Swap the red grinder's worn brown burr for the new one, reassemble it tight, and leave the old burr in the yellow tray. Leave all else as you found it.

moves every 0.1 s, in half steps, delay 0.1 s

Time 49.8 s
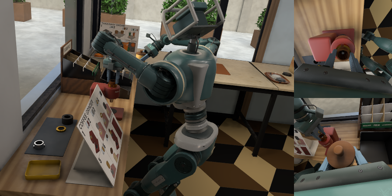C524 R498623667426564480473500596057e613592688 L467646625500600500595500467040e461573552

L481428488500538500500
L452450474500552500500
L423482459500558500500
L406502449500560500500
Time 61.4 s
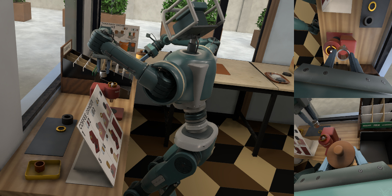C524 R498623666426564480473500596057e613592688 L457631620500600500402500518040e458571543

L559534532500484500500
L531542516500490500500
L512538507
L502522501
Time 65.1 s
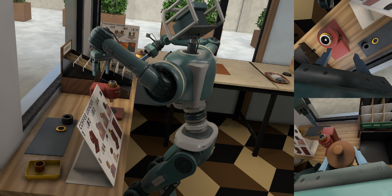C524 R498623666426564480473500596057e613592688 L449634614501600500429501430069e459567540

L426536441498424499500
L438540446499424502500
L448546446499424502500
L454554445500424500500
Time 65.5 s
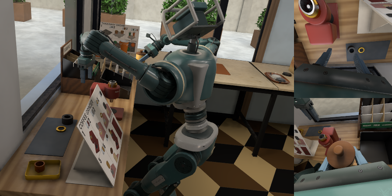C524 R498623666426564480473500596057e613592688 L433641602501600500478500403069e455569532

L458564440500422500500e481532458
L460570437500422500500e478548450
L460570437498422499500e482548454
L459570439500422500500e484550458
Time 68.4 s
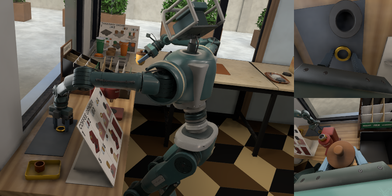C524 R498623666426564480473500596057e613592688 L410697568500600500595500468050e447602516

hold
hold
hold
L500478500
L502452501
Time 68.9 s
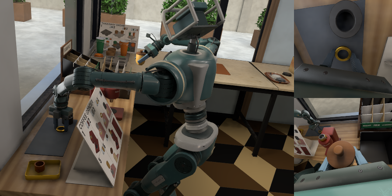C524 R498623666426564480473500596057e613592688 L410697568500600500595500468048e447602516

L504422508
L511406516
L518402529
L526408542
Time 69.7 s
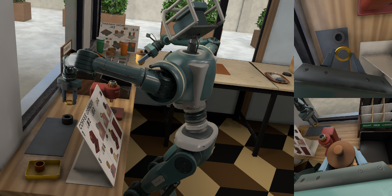C524 R498623666426564480473500596057e613592688 L419662582500600500595500468048e449584516

L539424565e513458542
L540424566
L546428565
L552434564
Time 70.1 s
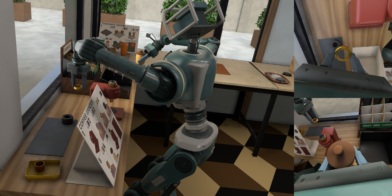C524 R498623666426564480473500596057e613592688 L427645596500600500595500468048e452576525

L560444563
L570454563
L580468561
L586478558
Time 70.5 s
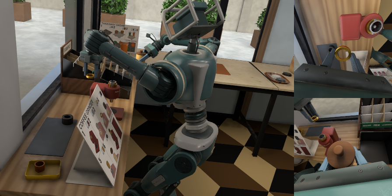C524 R498623666426564480473500596057e613592688 L441634610500600500595500468048e456570535

L592488555
L592496550501500498500
L580516543
L563536536
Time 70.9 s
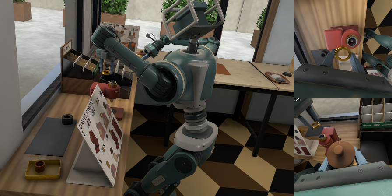C524 R499623666426564480473500596057e613592688 L460632621500600500595500468048e461566545

L537544521
L514538508
L503522500
hold
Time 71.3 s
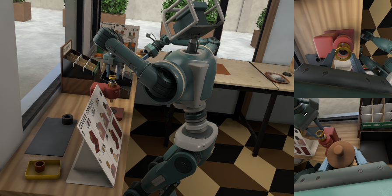C524 R498623666426564480473500596057e613592688 L467641625500600500595500468048e462568551

hold
hold
hold
L500514500
L500526500
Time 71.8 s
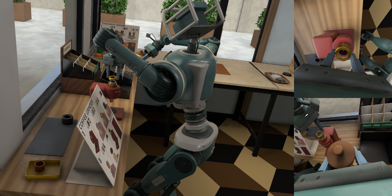C524 R498623666426564480473500596057e613592688 L467641625500600501595500468048e462569551

L500530500
L498524499
L501514498
hold
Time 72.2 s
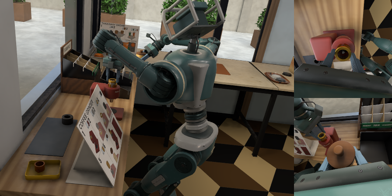C524 R499623666426564480473500596057e613592688 L467645625500600501595500468048e462571552

hold
L501510498
L501504498
L501498498
L501494498
hold
L500496500
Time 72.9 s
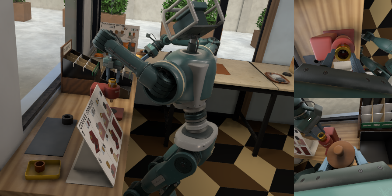C524 R498623666426564480473500596057e613592688 L467645625500600501595500468048e462571552

hold
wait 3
L500500497
L500504497
L498510499
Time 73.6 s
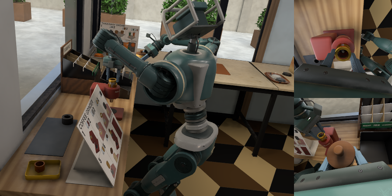C524 R498623666426564480473500596057e613592688 L467644625500600501595500468048e462570552

L500514500
L502512501
hold
hold
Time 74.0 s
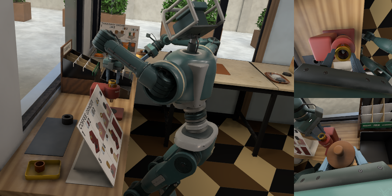C524 R498623666426564480473500596057e613592688 L467647625500600500595500468048e461571552

hold
L500502500500500500526
hold
hold
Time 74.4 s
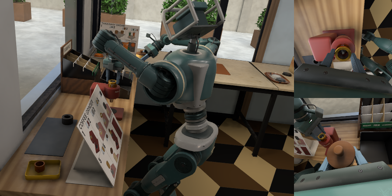C524 R499623666426564480473500596057e613592688 L467647625500600501595500468055e461571552

hold
hold
hold
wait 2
L500474500
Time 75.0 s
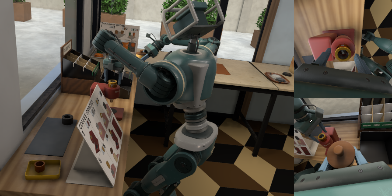C524 R499623666426564480473500596057e613592688 L467647625500600501595500468074e461571552

L497450498500500500506
L480432490
L460434477
L433458462
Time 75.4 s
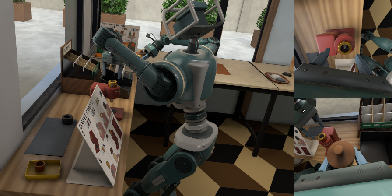C524 R499623667426564480473500596057e613592688 L465636623500600501595500468080e462568550

L411490452
L403512446
L404520445
L410532447e480520460
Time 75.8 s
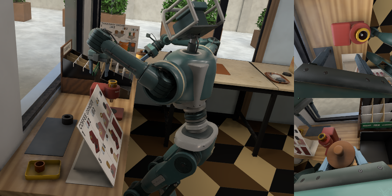C524 R498623666426564480473500596057e613592688 L446634613500600501595500468080e458568540

L416546446
L424560447
L432574451
L440582454
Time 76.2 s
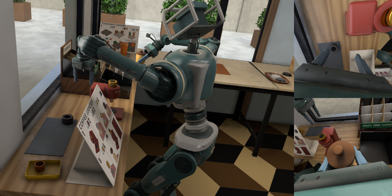C524 R499623666426564480473500596057e613592688 L429645602501600501595500468080e453574532

L446586456
L450590457
L456594462
L466596472
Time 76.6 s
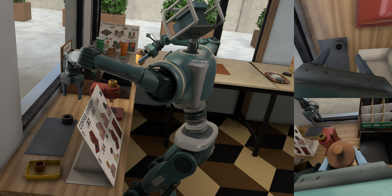C524 R499623666426564480473500596057e613592688 L417664592501600500595500468080e449585528

L477592480
L489572492
L497550498
L500524500
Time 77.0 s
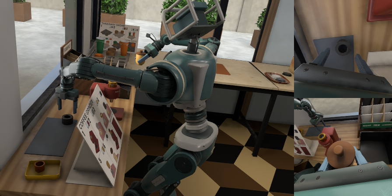C524 R498623666426564480473500596057e613592688 L413682589501600500595499468080e448596528

L500508500
hold
L500500500
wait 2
L500514500
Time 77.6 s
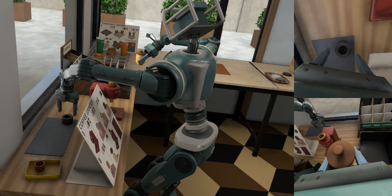C524 R498623666426564480473500596057e613592688 L413684589500600500595500468080e448598529

L500532500
L500544500
L500546503
L502542501
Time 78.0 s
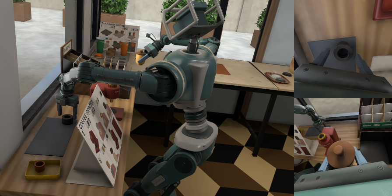C524 R498623666426564480473500596057e613592688 L413691589501600500595500468080e448601530

L500532500
L498518499
hold
hold
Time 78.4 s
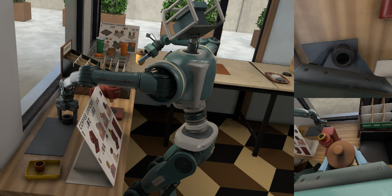C524 R498623666426564480473500596057e613592688 L413696589501600501595500468080e449606532

L502498501500500500465
hold
L500500500
hold
hold
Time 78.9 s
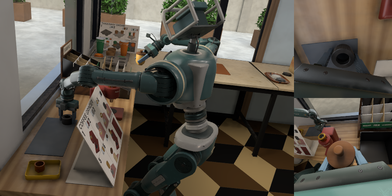C524 R499623666426564480473500596057e613592688 L413696589500600500595500468061e449606532

hold
hold
hold
L500478500
L500452500500498500500
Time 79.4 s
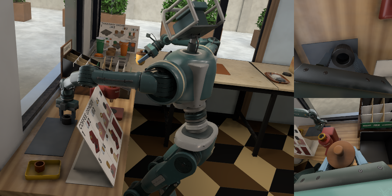C524 R498623666426564480473500596057e613592688 L413696589501600500595500468059e449606532

L505422504
L511406508500496500500e499436484
L518398516500496500500
L526400522500496500500
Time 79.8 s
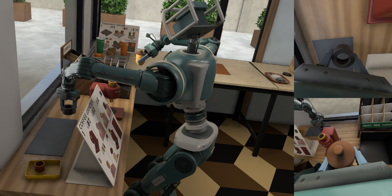C524 R498623666426564480473500596057e613592688 L415679590500600501595501470059e448596529

L534402528500496500500
L540406533498496499500
L542408537498496499500
L542410537500496500500
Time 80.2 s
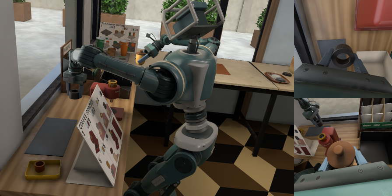C524 R498623666426564480473500596057e613592688 L422658596500600500596500473059e450583529

L547414538501496498500
L554420541501496498500
L564430544500496500500
L575442547500496500500
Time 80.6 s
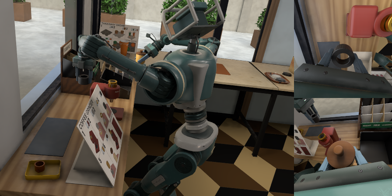C524 R498623666426564480473500596057e613592688 L433640605500600501597500476059e453574532

L582458550500496500500
L587474551498496499500e527470543
L591486552498496499500
L592494550501496498500
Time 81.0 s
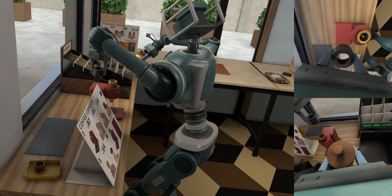C524 R498623666426564480473500596057e613592688 L451632615500600500598500479059e458567540

L583512546e530482546
L565530537500498500500e544468548
L539540522500498500500e535476537
L514536508e517492518
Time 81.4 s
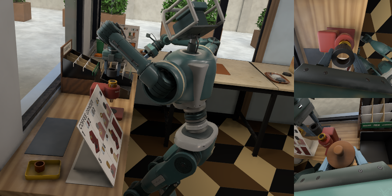C524 R498623667426564480473500596057e613592688 L467636624500600500598500481059e466561550

L502522501
L500508500
hold
hold
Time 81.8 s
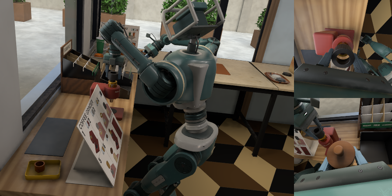C524 R498623666426564480473500596057e613592688 L468640625500600501598500482059e468561553

hold
L498514499
L498526499
L498530499
L499526502e501506508
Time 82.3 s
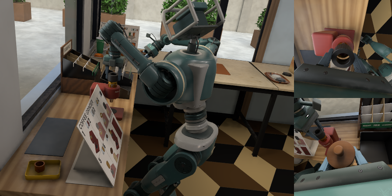C524 R499623666426564480473500596057e613592688 L468643625500600500598500482059e468562553

L500524500e504502511
L500522500
hold
L500504500
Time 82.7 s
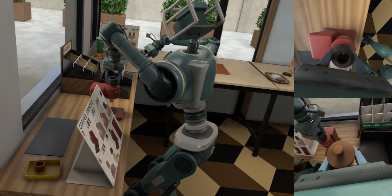C524 R499623666426564480473500596057e613592688 L467648625500600501598500482059e468563555

hold
hold
L500506500500542500500
L500506500500586500500
L500506500500604500500
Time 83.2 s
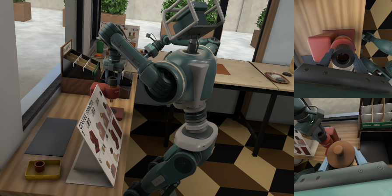C524 R499623666426564480473500596057e613592688 L467648625500600500593500462059e467564555

L500506500500606500500
L500506500502608501500
L500506500502608501500
L501506498502606501500
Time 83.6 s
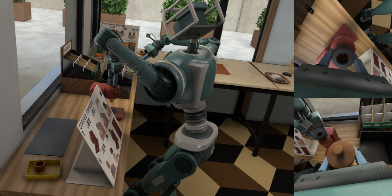C524 R499623666426564480473500596057e613592688 L467648625501600500539500408059e463569553

L501506498502606501500
L501506498502606501500
L501506498502606501500e492516497
L500506497502608501500
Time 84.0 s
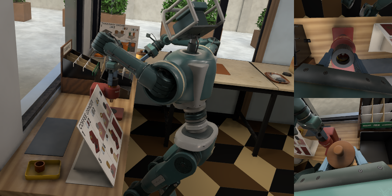C524 R499623667426564480473500596057e613592688 L467648625501600499464500407059e460574552

L500506497502608501500
L500506497502606501500
L500506497502606501500
L500506497500606500500
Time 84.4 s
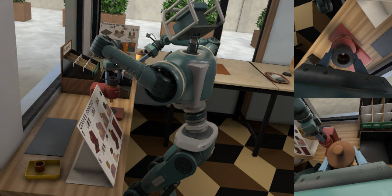C524 R499623667426564480473500596057e613592688 L468648625500600500409500459059e459577552

L500506497500606500500
L498506496500606500500e494512495
L498506496500608500500
L498506496499608502500
